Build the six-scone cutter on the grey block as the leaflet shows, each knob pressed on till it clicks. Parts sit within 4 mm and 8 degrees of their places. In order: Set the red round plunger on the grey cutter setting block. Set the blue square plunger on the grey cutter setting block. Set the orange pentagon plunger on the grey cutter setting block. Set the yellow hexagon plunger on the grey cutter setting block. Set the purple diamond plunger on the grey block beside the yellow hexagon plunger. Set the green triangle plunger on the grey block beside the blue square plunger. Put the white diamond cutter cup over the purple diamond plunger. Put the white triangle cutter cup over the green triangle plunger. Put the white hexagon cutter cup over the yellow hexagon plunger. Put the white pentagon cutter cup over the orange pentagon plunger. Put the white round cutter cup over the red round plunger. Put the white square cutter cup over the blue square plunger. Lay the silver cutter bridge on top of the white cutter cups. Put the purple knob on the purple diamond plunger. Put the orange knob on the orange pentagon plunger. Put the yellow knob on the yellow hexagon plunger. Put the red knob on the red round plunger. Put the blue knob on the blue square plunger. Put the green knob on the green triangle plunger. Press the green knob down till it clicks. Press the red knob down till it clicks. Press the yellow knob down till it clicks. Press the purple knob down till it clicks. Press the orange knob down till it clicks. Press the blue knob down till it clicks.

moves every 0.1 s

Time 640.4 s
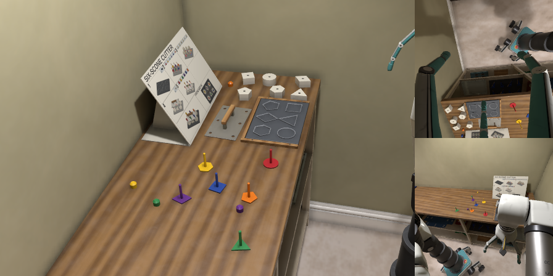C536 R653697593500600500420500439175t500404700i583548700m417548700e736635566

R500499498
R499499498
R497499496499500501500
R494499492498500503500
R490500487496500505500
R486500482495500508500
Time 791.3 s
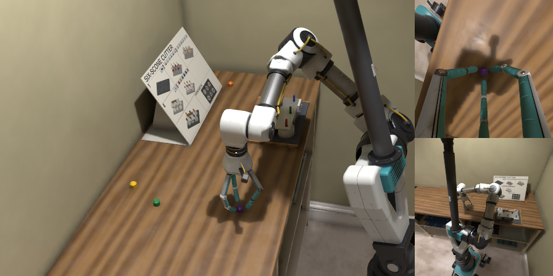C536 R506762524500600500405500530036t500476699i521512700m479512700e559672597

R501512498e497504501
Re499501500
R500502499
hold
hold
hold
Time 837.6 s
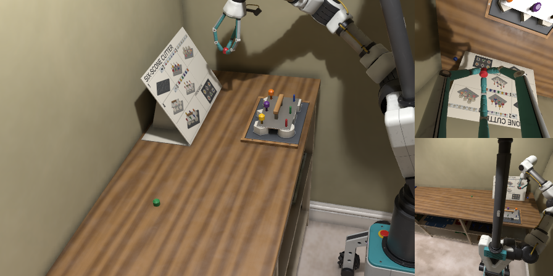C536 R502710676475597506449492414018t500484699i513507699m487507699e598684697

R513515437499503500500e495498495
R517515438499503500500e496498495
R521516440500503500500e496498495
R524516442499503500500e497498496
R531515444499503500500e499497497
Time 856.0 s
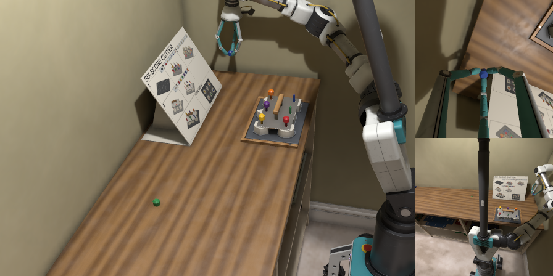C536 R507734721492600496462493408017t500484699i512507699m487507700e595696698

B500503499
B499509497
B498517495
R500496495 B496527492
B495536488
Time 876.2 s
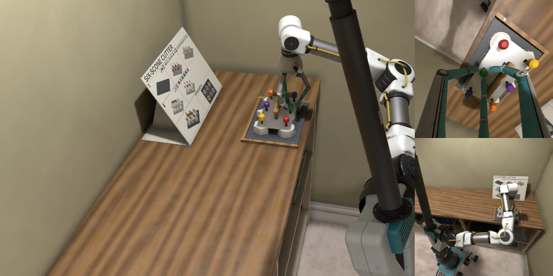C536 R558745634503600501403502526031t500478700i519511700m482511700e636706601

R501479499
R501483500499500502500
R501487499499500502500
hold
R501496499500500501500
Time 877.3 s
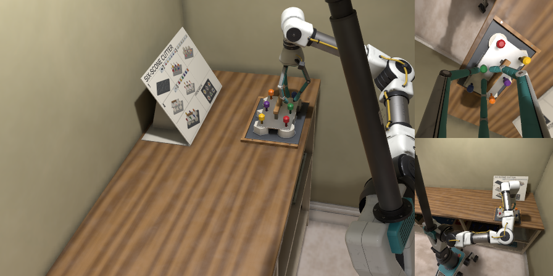C536 R558740635500600500403500526028t500482700i519511701m482511700e635704601

Rt500570490i484496510m511493512
Rt500578474i487498509m516490508
Rt500555474i485495503m515490503
hold
Rt500504498i496499500m502498500
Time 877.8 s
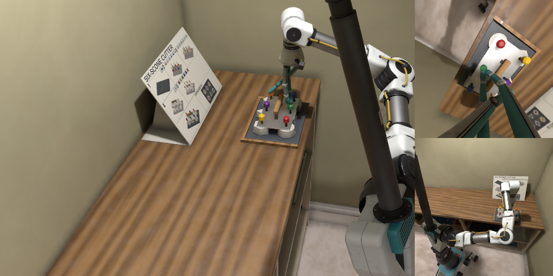C536 R558740635500600500403500526046t500576675i501508713m497498713e635704601

Rt500489508i493495495m502500496
Rt500465519i500496480m499503480
Rt500447521i508498454m493507454
Rt500443514i515502443m487513444
Ri513501460m487512463
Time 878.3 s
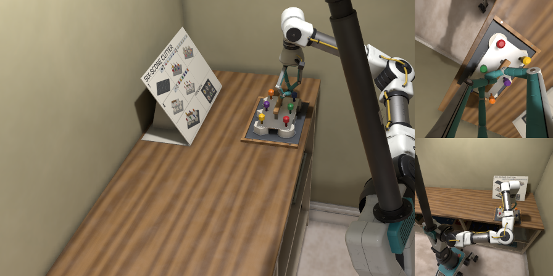C536 R558740635500600500403500526018t500523695i511505661m489501661e635704601

Rt500474506i505503481
Rt500489502i504502494m496504494
Rt500494500i502501494m498502494
R501499498t500495500
R501504498t500498500
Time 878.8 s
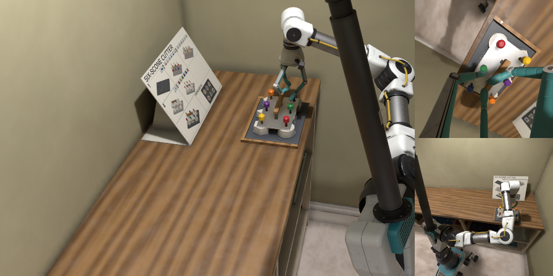C536 R558740635500600500403500526008t500500699i514508646m487508646e635704601

R502509498
R502511498e505505500
R501511498501500500500e504503500
R501512498
R500514498
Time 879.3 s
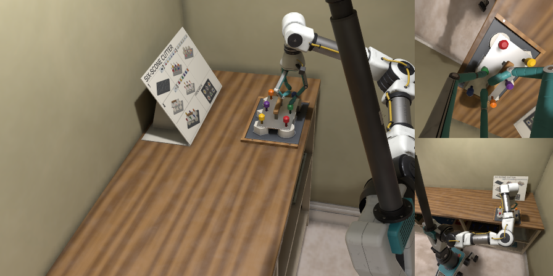C536 R559744634500600501403499526010t500502698i514508646m487508646e637706601

R500514499
hold
R498512500
hold
hold
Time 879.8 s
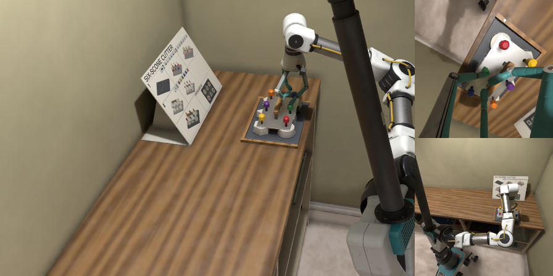C536 R559744634499600501403499526010t500503697i514508646m487508646e638706601

R498500500t500496503
R498489497t500496504
R494485482t500496504
R490484464t500497503
R487487451t500500499
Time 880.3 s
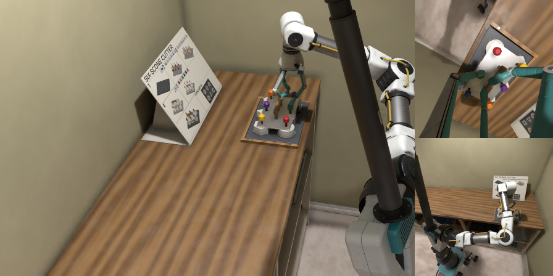C536 R556740627500600501403500526010t500498702i514508646m487508646e636705601

R485495450t500502498e499493498
R489504462
R494510476
R498512489
R499511495
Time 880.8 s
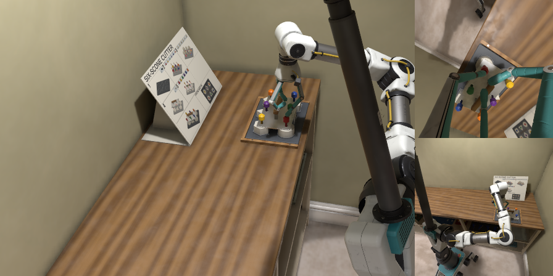C536 R552743615500600501403500526008t500500700i514508646m487508646e637704600

R500511498
R500514499
R500514499
R499513500t500496502
hold
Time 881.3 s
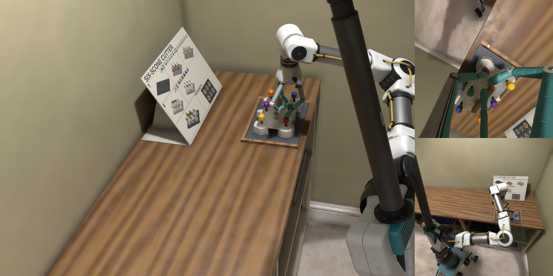C536 R553744614499600501403499526011t500504696i514508646m487508646e638705600

hold
R498499500
R495488501t500495504
R480484505t500495504
R465483508t500496503e467478499
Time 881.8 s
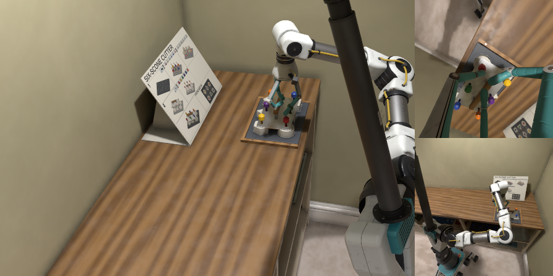C536 R548741616500600500403500526009t500498701i514508646m487508646e634703600

R453489510t500501500e458476498
R451496510t500502499
R462505508
R476510505t500501499
R491511502
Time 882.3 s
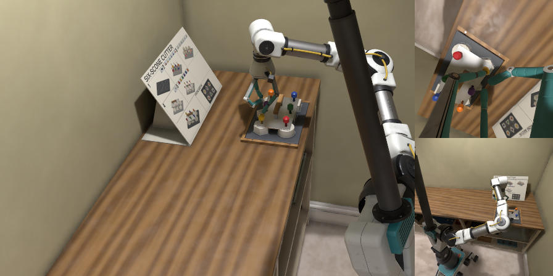C536 R531742620501600500403500526008t500500700i514508646m487508646e618696600

R498510500
R500512499
R500514499
R500515499
Rt500497502
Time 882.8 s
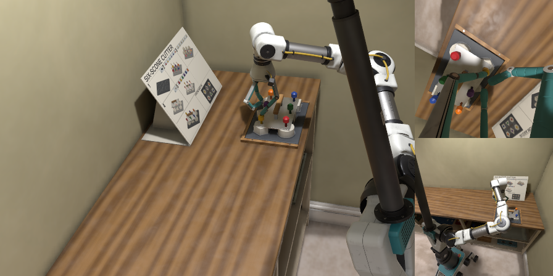C536 R532744620499600501403499526011t500503697i514508646m487508646e618697600

hold
R498512500t500496503
hold
R498510500
R498500500t500495504
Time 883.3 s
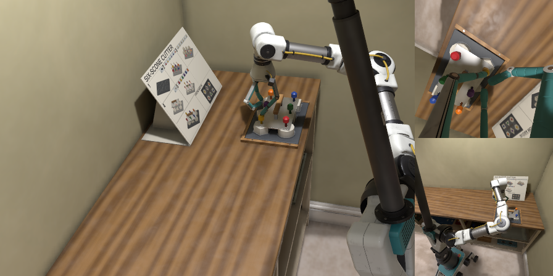C536 R532744620499600501403499526010t500503697i514508646m487508646e618697601

R499489503e495494498
R504485517t500494504e497493497
R512484532
R516488543t500501499
R516496546t500503498
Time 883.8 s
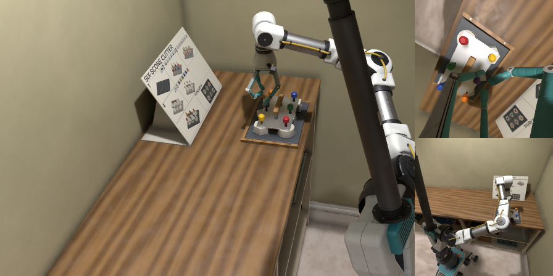C536 R535740632500600500403500526010t500498701i514508646m487508646e617696600

R512505536t500503498
R508510522
R504511508
R501510502
R500511499
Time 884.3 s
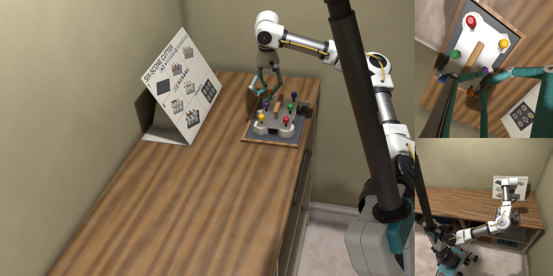C536 R537744641500600500403500526009t500501699i514508646m487508646e617698601

R500514498
R500514499e500504502
R499513499t500497502
Rt500496503
hold
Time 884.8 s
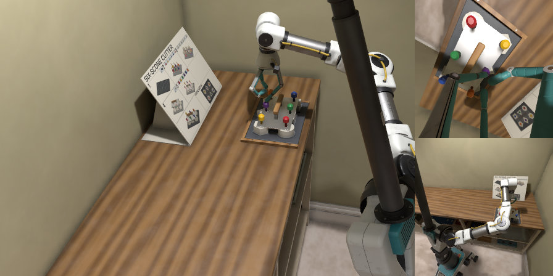C536 R538744640499600501403499526011t500504697i514508646m487508646e617699601

Rt500495503
R498510500t500494504
R498500500
R500489503t500493504
R505485517t500493504
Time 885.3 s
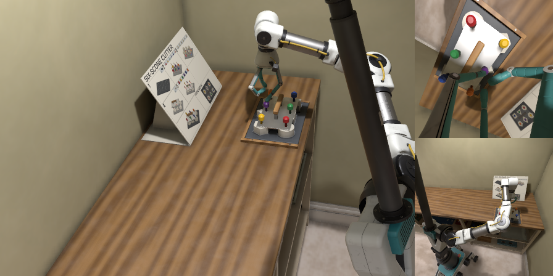C536 R537743642500600500403500526009t500498701i514508646m487508646e616698601

R511484532t500495503
R515488543t500501500
R515496545t500504498e476497498
R512505535
R508509521
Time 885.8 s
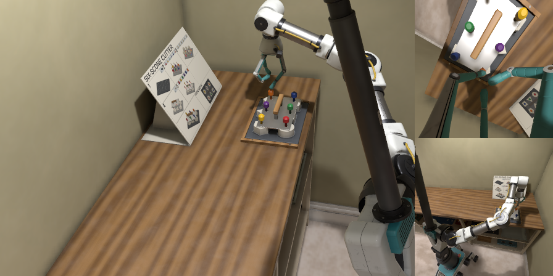C536 R543741660500600499403500526009t500500700i514508646m487508646e609696600

R504510508
R502510502
R501512499
R500514498
R499514498
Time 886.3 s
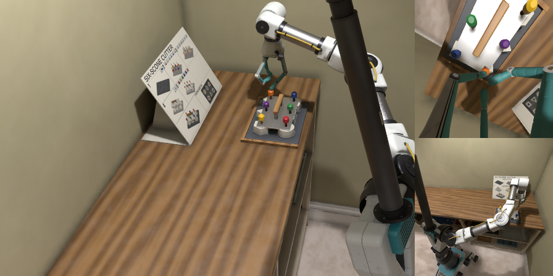C536 R544744661500600501403499526011t500503698i514508646m487508646e610698601

hold
Rt500495503
R498512500
Rt500494503
R498510500t500493504
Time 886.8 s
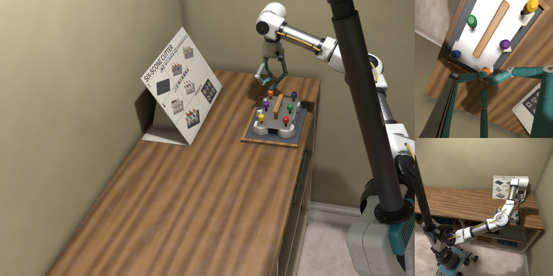C536 R544744661500600501403499526011t500503697i514508646m487508646e610699601

R499499500
R502488499
R518484493t500493504
R537484486e538501501
R550489481t500501499e551507503
